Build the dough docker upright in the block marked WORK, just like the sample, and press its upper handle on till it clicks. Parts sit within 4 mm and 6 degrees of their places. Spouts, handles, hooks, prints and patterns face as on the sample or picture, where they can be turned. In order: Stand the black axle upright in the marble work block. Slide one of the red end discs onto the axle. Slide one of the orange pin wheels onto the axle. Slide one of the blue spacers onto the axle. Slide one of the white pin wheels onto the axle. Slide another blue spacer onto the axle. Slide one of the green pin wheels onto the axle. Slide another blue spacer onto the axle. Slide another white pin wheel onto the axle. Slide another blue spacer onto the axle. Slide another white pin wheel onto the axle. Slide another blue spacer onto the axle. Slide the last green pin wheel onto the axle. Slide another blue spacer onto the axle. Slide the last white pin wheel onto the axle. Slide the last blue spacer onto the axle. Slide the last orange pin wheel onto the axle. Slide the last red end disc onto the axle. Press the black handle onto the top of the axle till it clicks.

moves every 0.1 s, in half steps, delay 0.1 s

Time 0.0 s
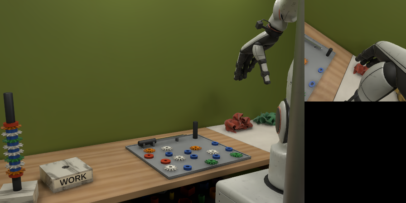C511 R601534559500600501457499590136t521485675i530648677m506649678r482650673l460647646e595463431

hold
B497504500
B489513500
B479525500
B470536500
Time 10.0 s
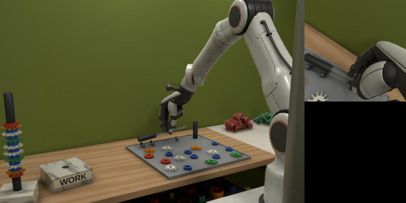C511 R517593579492600497452499588004t522553676i534578678m509578677r486558582l470558575e568482467

hold
hold
Ri497485494r500502499
R500488497
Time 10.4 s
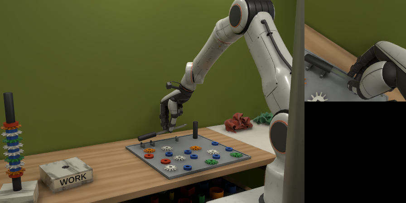C511 R517592580492600496452500588004t522553676i534578679m508578677r485560580l469559573e568482467

R498472494503498500500
R489458486509494498500
R475452474512490496500
R459452461514484492500
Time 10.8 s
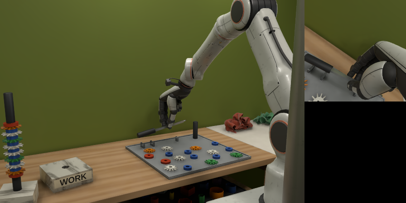C511 R516587578493600499451497587004t522553676i534578679m508578677r486561580l469559573e569479464

R445456449516480488500
R437460443516476485500
R436464441519474485500
R438468442520474487500
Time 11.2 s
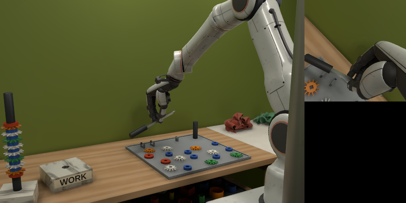C511 R503577568503599513436492576004t522553676i534578679m508578677r486561580l469559573e566473453

R441470442518474488500
R444472445518474488500
R445476447520472489500
R447476445518472491500
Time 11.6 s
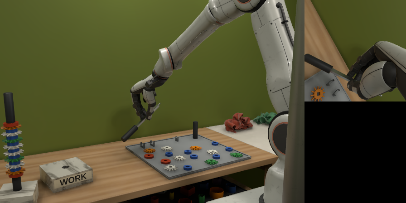C511 R490571557509595531421488560004t522553676i534578679m508578677r486561580l469559573e565469443

R449476448518474491500
R448476447519472492500
R448480447521472494500
R452480449519472495500
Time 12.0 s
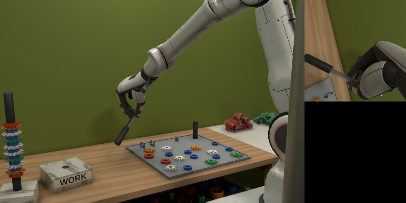C511 R479566546508588548409486540004t522553676i534578679m508578678r486561580l469559573e565467436

R449480446519472495500
R451480447518472496500
R449480446519472498500
R448482444519470498500
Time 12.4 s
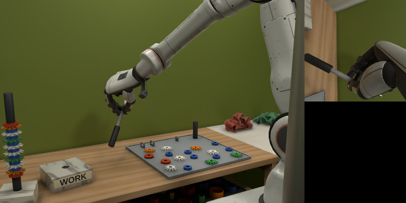C511 R469561538501580560403486520004t522553676i534578679m508578678r486561580l469559573e567465431

R448482444517468499500
R448482444514468499500
R448482444514468499500
R448484444514468499500i496485494m500489495
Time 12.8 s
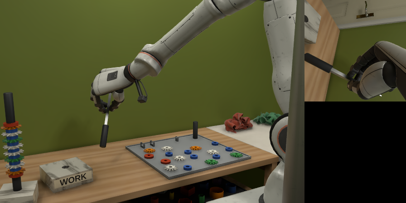C511 R455556526486569571401488492004t522553676i534578679m508578678r486561580l469559573e567465428

R449484446516468500500
R447482445516466500500
R447480445514466499500
R444480445513468500500
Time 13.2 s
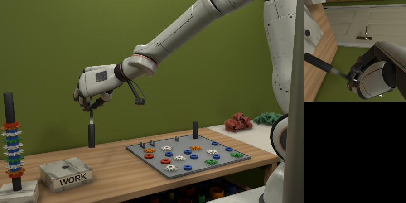C511 R442551515469560574406492467004t522553676i533578679m510578678r486561580l469559573e567465426

R440482443513466500500
R438488442512466499500
R441496445509470498500
R451510454506476498500
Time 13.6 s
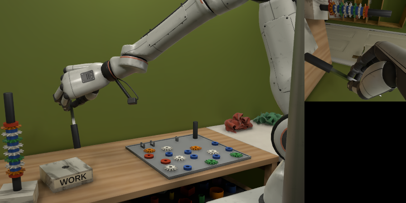C511 R429548503454553571415497447004t522553676i533578679m510578678r486561580l469559573e563465427

R468530472502484496500
R486538486499490496500
R498534497
R503520500500498500500
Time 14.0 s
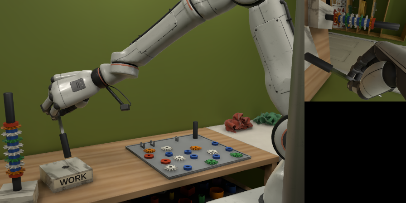C511 R421554496446553566423502436004t522553676i533578679m510578678r486561580l469559573e557468429

R503508500
hold
R504496499499500498500
hold
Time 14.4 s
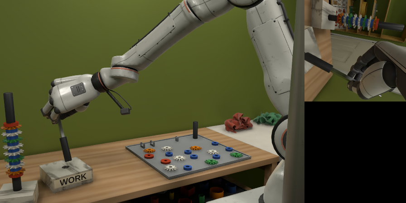C511 R420557496446553565424502435004t522553676i533578679m510578678r486561580l469559573e556468430

hold
hold
R499504498502500503500
R494510499505502506500
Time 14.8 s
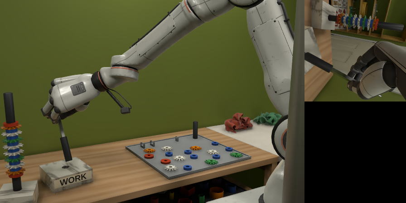C511 R420557496446553565424502435004t522553676i533578679m510578678r486561580l469559573e556468430

R494514499505502506500
R497510500504500505500
R499510498502500503500
R500510500
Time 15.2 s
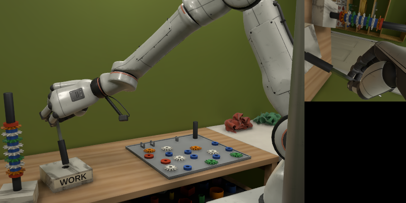C511 R419560496445549567423501436004t522553676i533578679m510578678r486561580l469559573e554469431

R500506500
R501504502
R500502503
R500502503
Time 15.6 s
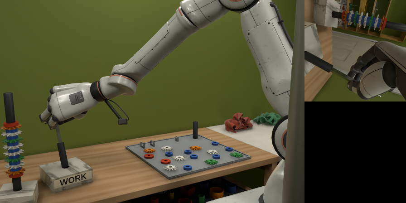C511 R418562497445548568423501436004t522553676i533578679m510578678r486561580l469559573e552470432

R502502499502500503500
R509502493507500505500
R518500481513500510500
R522496473518500516500
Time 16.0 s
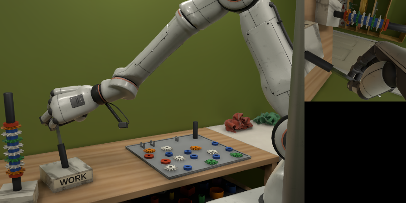C511 R418563496444546569423501436004t522553676i533578679m510578678r486561580l469559573e552470432

R526500469522500518500
R528502470522500518500
R529506472522500518500
R527508473521500517500
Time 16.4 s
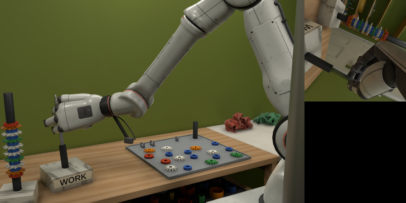C511 R423563490439528574423501436004t522553676i533578679m510578678r486561580l469559573e553469430

R518508484513502510500
R506504495
R502498499
hold
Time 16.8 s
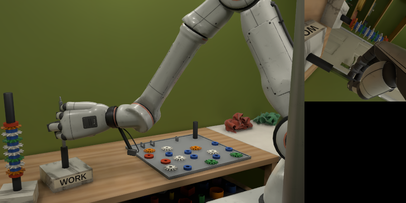C511 R426564487438515577423501437004t522553676i533578679m510578678r486561580l469559573e551470430

hold
hold
R502506499
R502514499
R503522500
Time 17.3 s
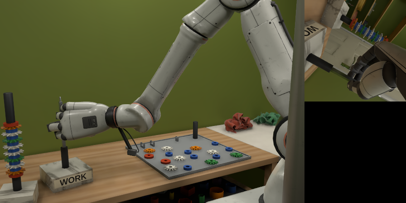C511 R426565487438515577423501437004t522553676i533578679m510578678r486561580l469559573e551470430

R503524500
R504518499t501525490i498485494m498489495
R503512498
hold
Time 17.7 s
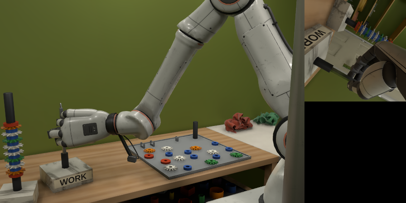C511 R426570487438515577423501437004t522553676i533578679m509578678r486561580l469559573e547472432

hold
R503498500
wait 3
Rt501513496i498493497m500495498
R504498499t500501500i500499500m500499500
Rt500499500i500501500m500501500
R505500496t500499500i500501500m500502500
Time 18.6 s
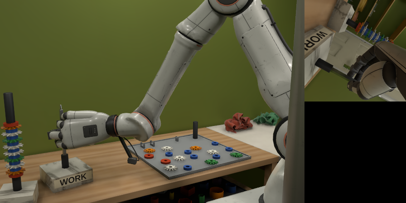C511 R426571487438515577423501437005t522552676i534579679m508579678r486561580l469559573e547472432

R505500496t500499499i500502499m500502499
R506498495t500498500i500503500m500503500
R510496490t500491500i500512500m500509500r500497504l501498503
R515492483t500489500i499512500m500511500r500498504l501497505
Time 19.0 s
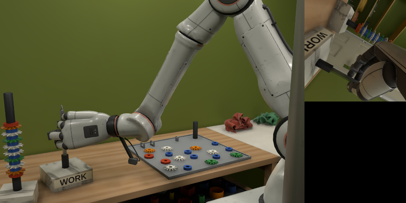C511 R427571486438516577423501437010t522550676i534581678m508581678r486561580l469559573e547472432

R521486475t500493500i499508499r500498509l501497508
R526482472r500499507
R523480474r500500505l500500504
R516482482r500500503l500500503
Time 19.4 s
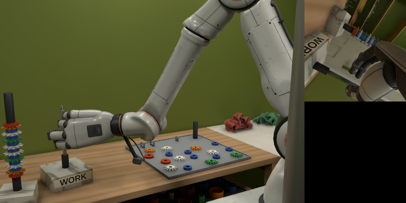C511 R431568481438515577423501437031t522540676i533592678m508592678r486558589l470556581e551470428

R509490493r500500503
R504496499i500499500l501500502
Rr500499502
hold
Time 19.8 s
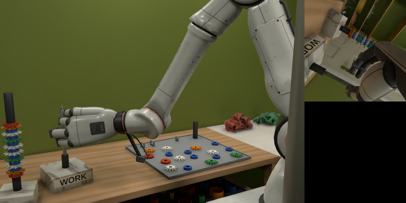C511 R433566479438516577423501437030t522540676i533592678m508592678r486558593l470556584e554468426

Ri500501500
Rt500495502i500509503m500495497
Rt499478504i497527505m499478480
Rt499460502i494539502m499471455
Rt500455497i490542495m500478440
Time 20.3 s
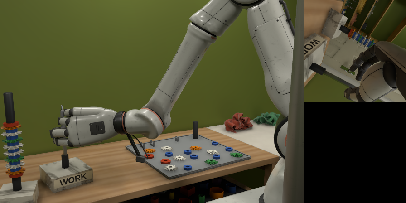C511 R433566479438516577423501437047t521525680i532613682m508575663r486557594l470556584e554468426

Rt501467495i492528494
Ri495514496m501499481
Ri498504499m501501493
Rm501502495
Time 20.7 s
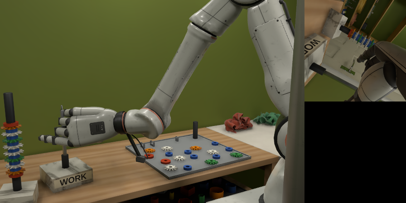C511 R433566479438516577423501437098t521485675i522648676m508560610r486557594l470556584e554468426

R504496499t500507502i499498501
R516494495t500513501i499494501
R529492492t500515501i500489501
R544498504t500511500i500488501
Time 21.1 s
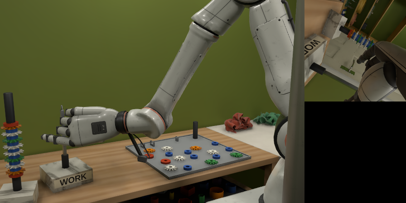C511 R434566478438516577423501437090t522492677i521644677m509562606r486557594l470556584e556468426

R555506521499502498500t500510500i500488500
R557514534492512493500t500512500i500488500
R556518542486524488500t500511500i500489500
R548516544483530488500t500510500i500488500
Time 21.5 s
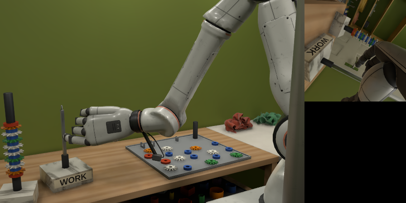C511 R447568483443521579419501441063t522510677i521625678m509562606r486557594l470556584e561466425

R542516541480530488500t500509499i500488498
R537514537477530487500t500509495i500488491
R534512537476528489500t500509490i501488482
R530510535475528491500t501509483i502490482
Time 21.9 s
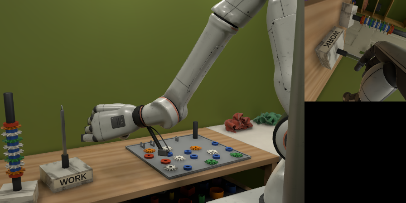C511 R456573493463538585408501460041t522522674i522607671m509562606r486557594l470556584e567464422

R529510533475528491500t500504489i501497491
R528510532474526493500t501503491i501497496
R526508533471526495500t501506494i499501506
R526508533472526497500t501508494i498504512m500500498r500500499l500500499
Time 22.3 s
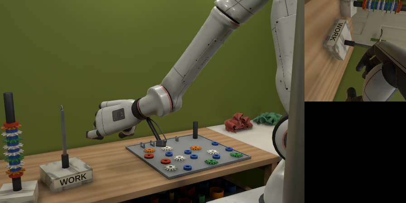C511 R463577500482556581402500478030t523530658i523600657m509562606r486557594l470556584e569463421

R525508531473524498500t500500498i499503503m500500499r500500501l500500501
R525510531472524500500t500500499i501498491r500500501l500500501
R525508531470522501500t500499500i501498491m500500501
R525506531470522501500t500501500i501497495
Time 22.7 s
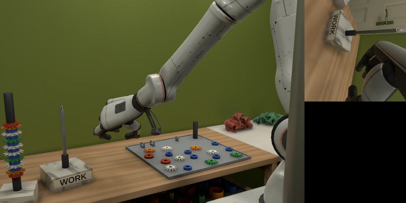C511 R469580506496573568400498497026t523534654i523601659m509562605r486557594l469556585e570464423

R526508533471522502500t500499501i500500501r500500499l501500499
R525510531472522504500t500501500i500498500m500500497r500500497l501500497
R526510533471522505500t500501500i500499499m499500500r500500499l501500500
R526510533469522506500m500500501r500500501l500500501
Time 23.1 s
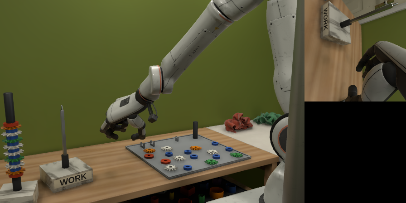C511 R474583511504585552401497511026t523534655i523600658m509562605r486557593l470556584e569464426

R526510533471520508500
R528510532471520508500
R529510533472520510500
R529514533472520510500
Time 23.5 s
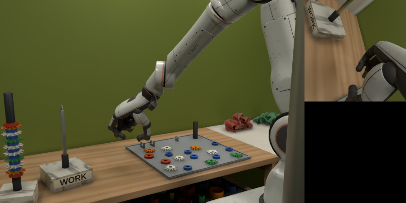C511 R480586518505596527405496530025t523535655i524599656m509562606r486557594l470556585e567466432

R528514532472518512500
R530514532472520512500
R532516534472520512500
R532518534473518514500
